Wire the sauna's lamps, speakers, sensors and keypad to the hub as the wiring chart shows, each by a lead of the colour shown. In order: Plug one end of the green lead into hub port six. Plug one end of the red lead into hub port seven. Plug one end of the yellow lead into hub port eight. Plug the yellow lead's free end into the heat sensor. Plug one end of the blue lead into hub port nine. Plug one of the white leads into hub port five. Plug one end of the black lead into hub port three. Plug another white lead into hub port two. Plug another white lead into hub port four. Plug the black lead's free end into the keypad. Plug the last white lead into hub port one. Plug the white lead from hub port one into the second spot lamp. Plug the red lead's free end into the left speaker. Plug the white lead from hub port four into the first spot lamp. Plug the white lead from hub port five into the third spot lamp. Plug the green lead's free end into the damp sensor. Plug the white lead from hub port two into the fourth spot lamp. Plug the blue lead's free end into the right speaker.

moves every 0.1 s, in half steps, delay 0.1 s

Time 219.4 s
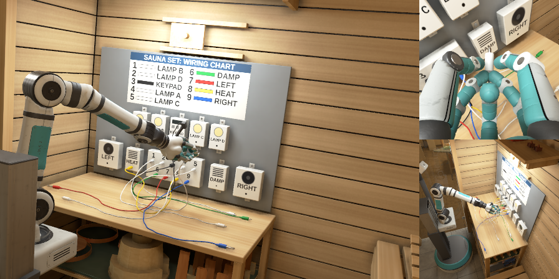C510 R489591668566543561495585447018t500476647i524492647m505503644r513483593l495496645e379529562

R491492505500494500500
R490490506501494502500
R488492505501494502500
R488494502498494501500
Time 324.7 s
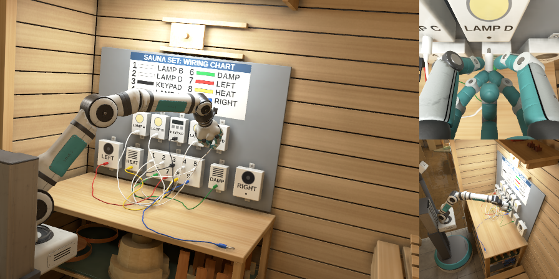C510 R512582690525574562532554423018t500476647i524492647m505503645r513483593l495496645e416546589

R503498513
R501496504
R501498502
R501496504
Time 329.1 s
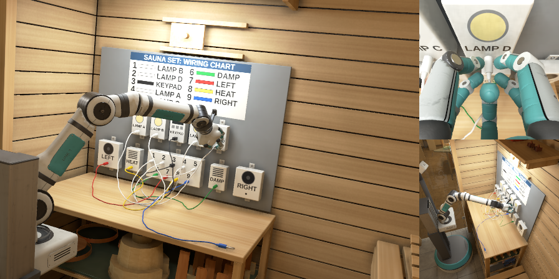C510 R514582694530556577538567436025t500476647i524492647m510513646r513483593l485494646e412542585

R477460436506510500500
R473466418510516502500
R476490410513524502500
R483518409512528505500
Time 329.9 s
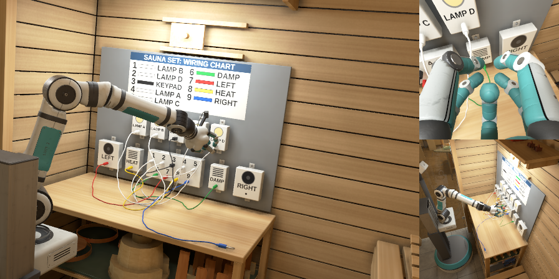C510 R507583659555546570511579439025t500476647i524492647m510513646r513483593l485494646e387530565

R493542430507534505500
R493542433504534505500
R496544433501534504500
R498542439501534504500
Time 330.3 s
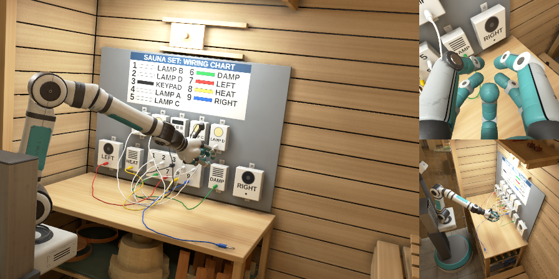C510 R507591645568546557495581442025t500476647i524492647m510513646r513483593l485494646e380529561

R498534457501524504500
R499522474500514503500
R502516480498512501500
R500514482498510501500
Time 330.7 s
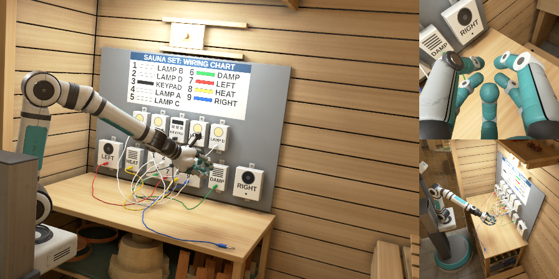C510 R507598636576547545483581444025t500476647i524492647m510513646r513483593l485494646e378529560

R499514483500510503500
R500514482500510503500
R501518476498514504500
R499532462495522507500
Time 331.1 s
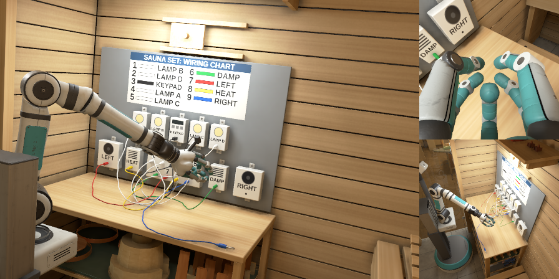C510 R507601632578549540478581445025t500476647i524492647m510513646r513483593l485494646e378529560

R499544449493530511500
R500548445493532511500
R503550445492532512500
R506550448492532515500
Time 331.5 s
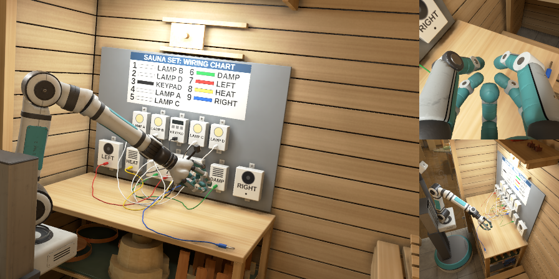C510 R507612619580557517458575449025t500476647i524492647m510513646r513483593l485494646e380529561

R504550449492530515500
R504550449490530516500
R506552451490530516500
R507554449490530516500
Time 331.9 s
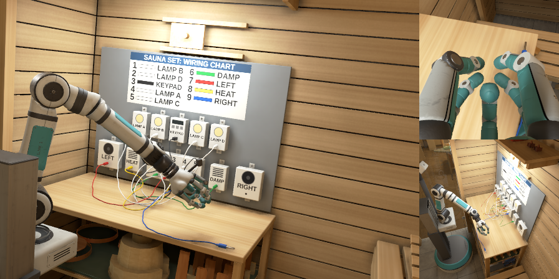C510 R508622609575566497440567455025t500476647i524492647m510513646r513483593l485494646e387530565

R507552449490526516500
R507548452490522516500
R505538462493518514500
R502520480
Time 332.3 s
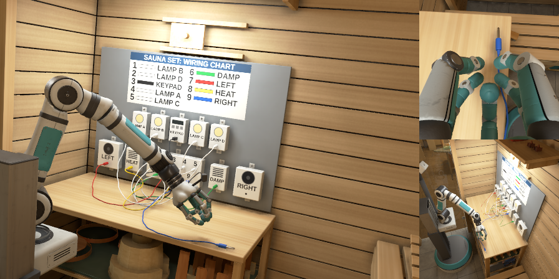C510 R509634598565574479425555463025t500476647i524492647m510513646r513483593l485494646e395532569

hold
R497498497
hold
R507502496
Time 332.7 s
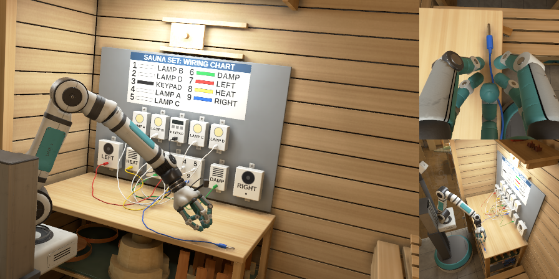C510 R509636596563574478424554465025t500476647i524492647m510513646r513483593l485494646e396532569

R531512487500498500500
R547522478500496500500
R552524477
R544526481500496500500
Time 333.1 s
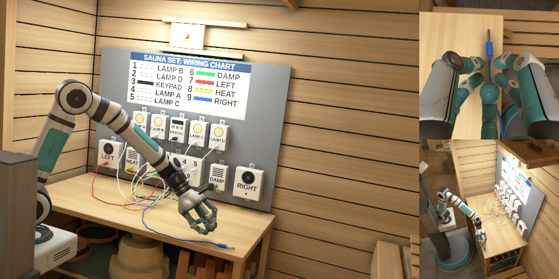C510 R517639593563575478424554464025t500476647i524492647m510513646r513483593l485494646e403535571

R528530487
R513532494500496497500
R505522496
R500510497
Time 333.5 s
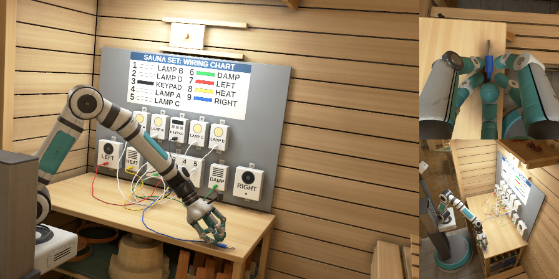C510 R523646591564574480425554462025t500476647i524492647m510513646r513483593l485494646e409537572

R499502498500500500500
hold
hold
Rm495493499l508503499
hold
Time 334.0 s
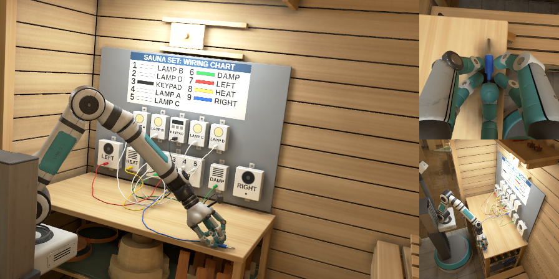C510 R523647591564574480425554462025t500476647i524492647m509513646r513483593l485495646e409537572

Rm494493498l509503498
Rm495493497l508503497
Rm495493496l509503496
Rm493490493l512505493
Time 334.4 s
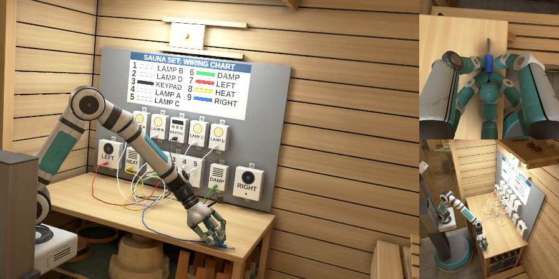C510 R523647591564574480425554462019t500476647i524492647m504505645r513483593l494497645e409537572

Rm491489491l513506491
Rm489489490l514508490
Rm487491490l513510490
Rm486492490l512511490
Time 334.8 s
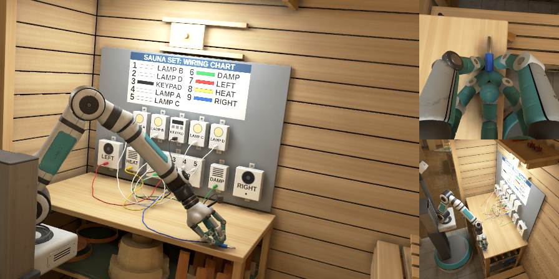C510 R523647591564574480425554462019t500476647i524492647m505504645r513483593l495496645e409537572

hold
hold
hold
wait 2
R497502500
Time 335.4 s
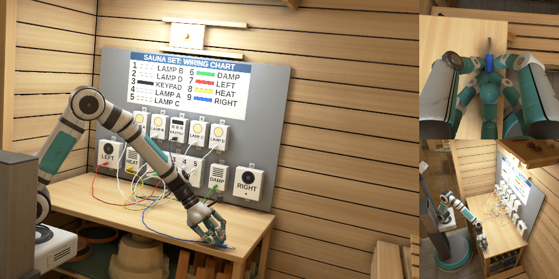C510 R523647591564574480425554462019t500476647i524492647m504505645r513483593l495498645e409537572

hold
hold
hold
Rm492491492l509504493
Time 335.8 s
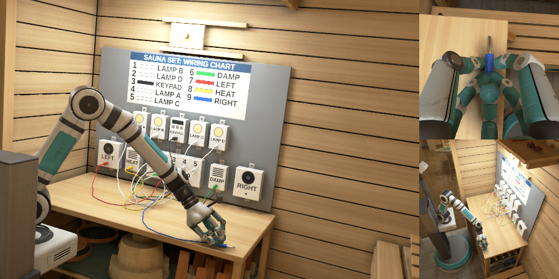C510 R522647591564574480425554461019t500476647i524492647m504505645r513483593l495498645e409537572

Rl510504493
hold
Rl509505493
hold
hold
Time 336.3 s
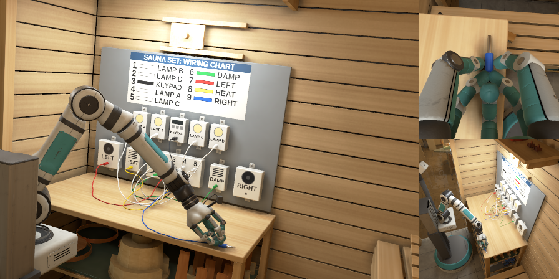C510 R522647591564574480425554462018t500476647i524492647m505504645r513483593l495497645e409537572

hold
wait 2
R499480498502500496500
R500458500504498492500
R501438507505490488500
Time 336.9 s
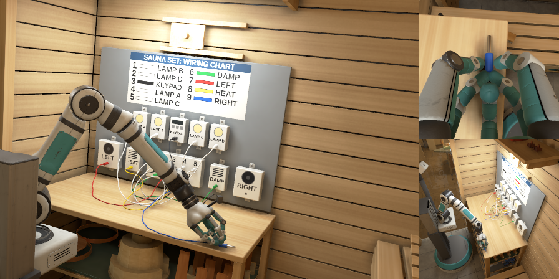C510 R523644591566573481426556462018t500476647i524492647m505504645r513483593l495497645e406536571

R504428517508480485500
R510434531510474484500
R515452542508468485500
R520470551505466488500
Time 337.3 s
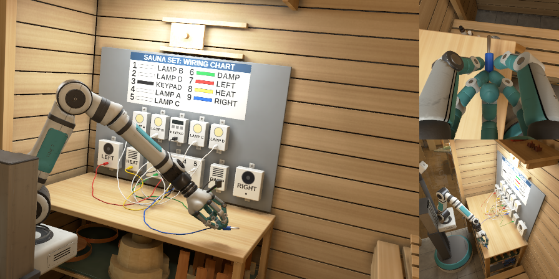C510 R525630597575566496440566455018t500476647i524492647m505504645r513483593l495497645e399533567

R522478554505464490500
R524484556506464495500
R522488554505464496500
R524490556503462497500
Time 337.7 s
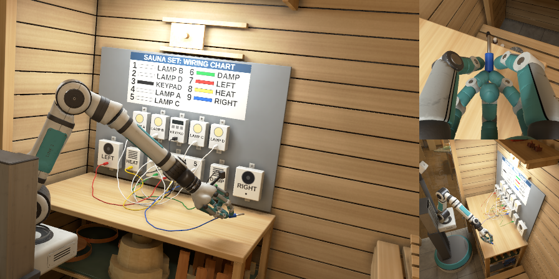C510 R530626612576561522460571442018t500476647i524492647m505504645r513483593l495497645e402534568

R522492554502462499500
R522492554500464500500
R521492556501464502500
R520494554500464503500
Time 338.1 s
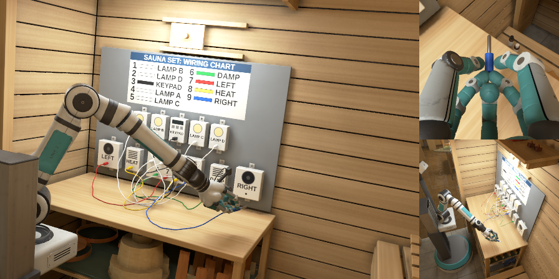C510 R534625623569561540475571434018t500476647i524492647m505504645r513483593l495496645e409537569

R520496554497464503500
R518498555494462502500
R517498557494464502500
R514500556494464502500
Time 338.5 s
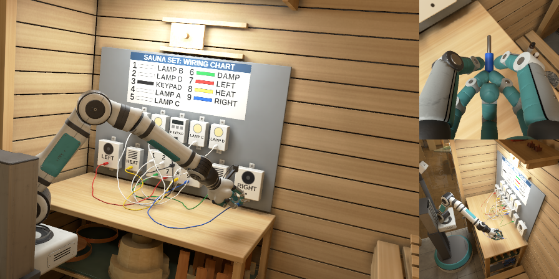C510 R538625636554564555493568427018t500476647i524492647m505504645r513483593l495496645e419542573

R514500559491464502500
R515500561488466502500
R515502564488466502500
R517506567487466500500
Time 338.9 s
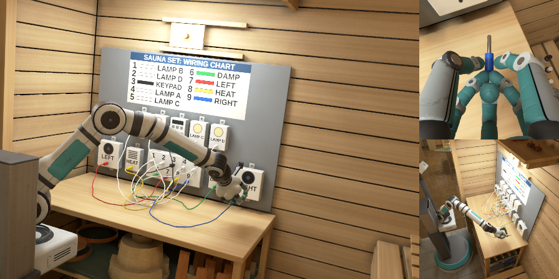C510 R541626650536570562512562423018t500476647i524492647m505504645r513483593l495496645e429551578

R518508571486468496500
R520510573490476495500
R520512567496484493500
R512508539
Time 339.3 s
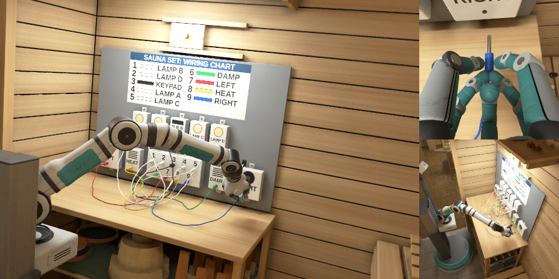C510 R546630668525575562531554422018t500476647i524492647m505504645r513483593l495496645e439565587

R502500512
R497494500502500499500
hold
hold
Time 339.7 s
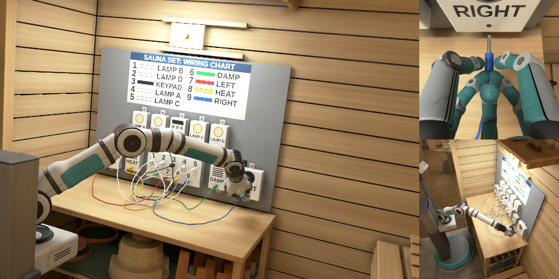C510 R547630669525574562532554422018t500476647i524492647m505504645r513483593l495496645e440566588

R501496507
R504494515
R504496515
R503496510
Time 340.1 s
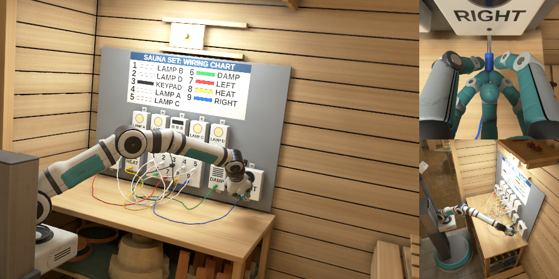C510 R548630672525574562532554422018t500476647i524492647m505504645r513483593l495496645e441568589

R501496507
R500496506
R501496504
R501494504
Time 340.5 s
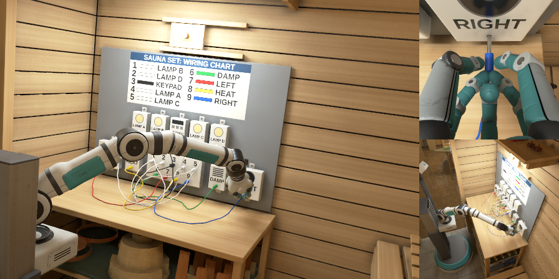C510 R549629674525574562532554422018t500476647i524492647m505504645r513483593l495497645e442570590

hold
hold
hold
hold
hold
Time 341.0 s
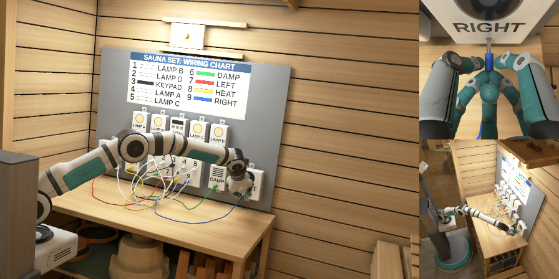C510 R549629674525574562532554422018t500476647i524492647m505504645r513483593l495497645e442570590

R496494498
hold
hold
hold
R498492501
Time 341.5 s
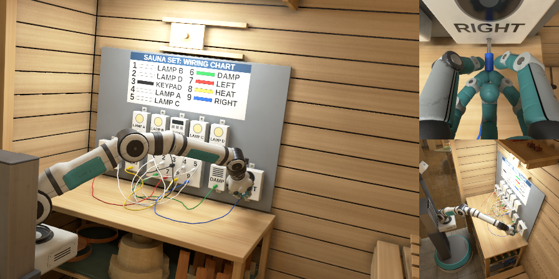C510 R549629674525574562532554422018t500476647i524492647m505504645r513483593l495497645e442570590

R500488503
R501490507
R502494512
R502496512
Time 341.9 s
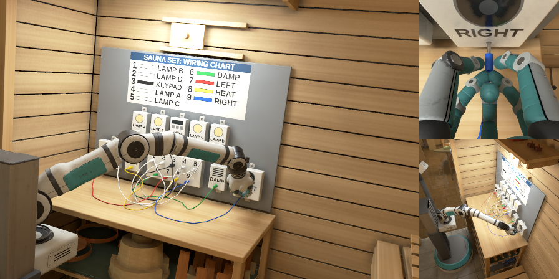C510 R549628675525575562532554422018t500476647i524492647m504504645r513483593l494497645e443572591

R503496513
R503498516
R503498519
R503496516
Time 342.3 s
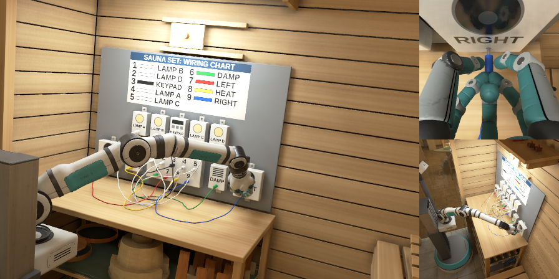C510 R550628678524575562532554422019t500476647i524492647m503506645r513483593l493499645e444575593

R504496517
R504498520l513501493
R507500523m495487491l514499492
R508502525m494488492l513501493
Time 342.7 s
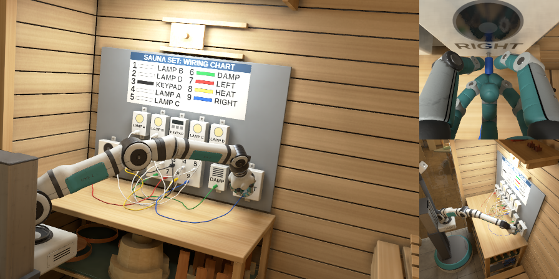C510 R551627680524575562532554422020t500476647i524492647m503508645r513483593l492501645e446580594

R506500519m493489492
R501500510
R497504500
R495504494
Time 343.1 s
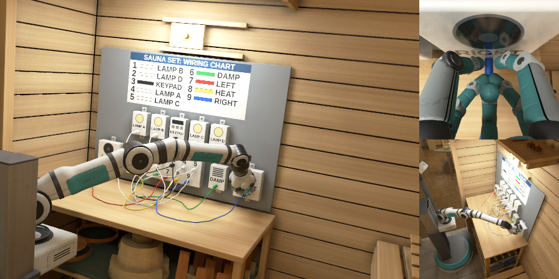C510 R551627681524575562532554422019t500476647i524492647m503507645r513483593l492500646e446580595

R494504492
R495502494m491492492l510504493
R496498495l508506494
hold
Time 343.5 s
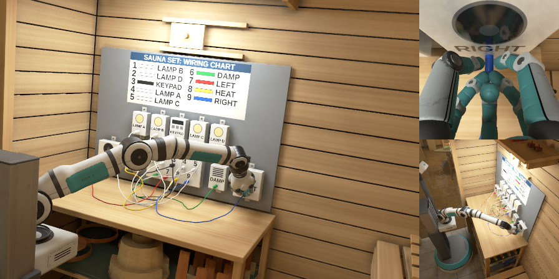C510 R551628680525574562532554422019t500476647i524492647m505504645r513483593l494498645e445577594

hold
Rm504506501l493498501
hold
Rm505506501l493498501
Rm505507502l494498501
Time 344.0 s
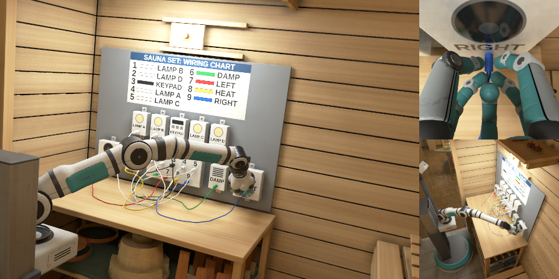C510 R551628680525574562532554422022t500476647i524492647m508509645r513483593l488496646e445577594

Rm502504502
Rm500503501
hold
Rm499500500
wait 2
R485474470
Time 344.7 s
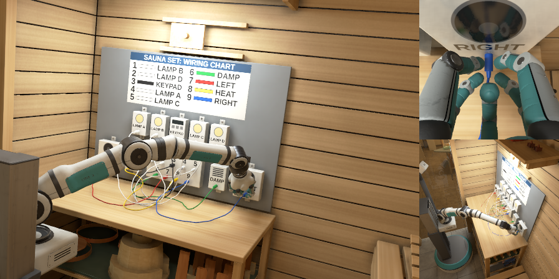C510 R551628680525574562532554422025t500476647i524492647m510513647r513483593l485495646e445577594

R473452444
R470436434
R470442436
R474442438
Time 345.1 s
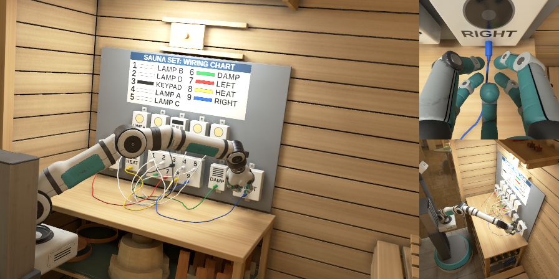C510 R546617667525574562532554423025t500476647i524492647m510513647r513483593l485495646e437561586

R475444443
R483464465
R491486489
hold
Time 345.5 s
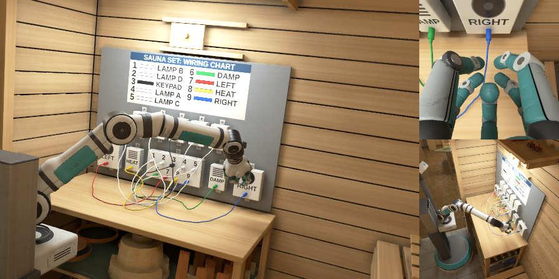C510 R542609659525574562532554423025t500476647i524492647m510513647r513483593l485495646e433555581

hold
R490472472t500501500i499501500m504506500r493509528l493498501
R478446446t500497500i502500500m506509500r476532549l490497500
R471434435t500494500i505498500m508511500r472539546l488496500
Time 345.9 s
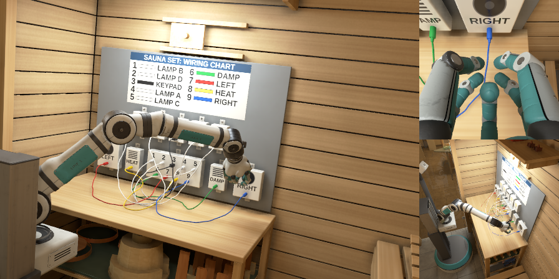C510 R541604653525574562532554422022t500475647i524492647m512517646r506491620l480493647e429551578

R471438438t500490500i509497500m508511500r478529524l488496500
R475440440t500489500i510497500m507510500r482524510l488496500
R476442444t500489500i511496500m507510500r487517504l488496500
R483464465t500489500i511496500m507510500r489515502l488496500
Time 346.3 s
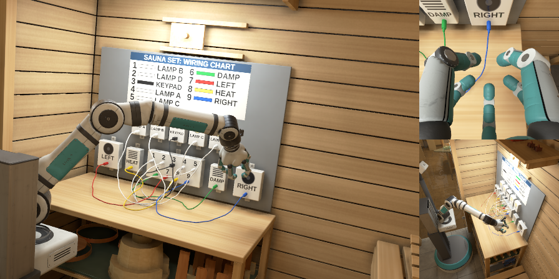C510 R536592642525574562532554423051t500464647i533489647m520528646r482524645l468489646e422544572

R491486486t500489500i512496500m507510500r492512501l488496500
Rt500489500i512497500m507509500r493510500l489496500
Rt500489500i511497500m507509500r493510500l489496500
Rt500489500i511496500m507509500r493510500l489497500
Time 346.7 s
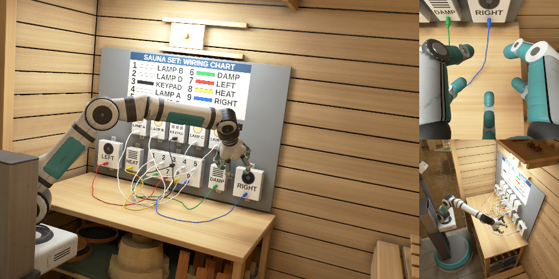C510 R535589639525574562532554422082t500450647i546485647m528539647r472539647l454485646e421543571

Rt500489500i511496500m507510500r493510500l489497500
Rt500489500i511496500m507510500r493510500l489497500
Rt500489500i511496500m507510500r493509500l489496500
Rt500489500i511496500m507509500r493509500l489496500
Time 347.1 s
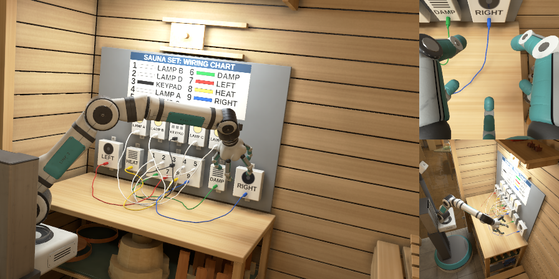C510 R535589639525574562532554422110t500436647i559481647m537551647r463551647l441481647e421543571

Rt500489500i511497500m507509500r493509500l489496500
Rt500489500i511497499m507509500r493510500l489496500
Rt500489500i511497500m507509500r493509500l489496500
Rt500490500i511496500m507509500r494509500l489497500
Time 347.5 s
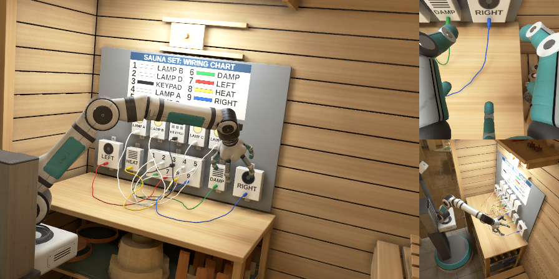C510 R535589639525574562532554422139t500422647i573476647m545562647r454562647l427476647e421543571

Rt500489500i511496500m506509500r494509500l489497500
Rt500493500
hold
hold
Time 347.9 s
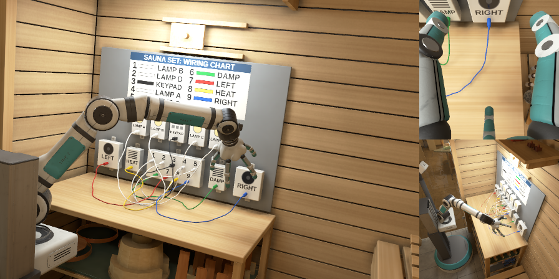C510 R535589639525574562532554422158t500410647i586472647m553573647r447573647l414472647e421543571

hold
hold
hold
hold
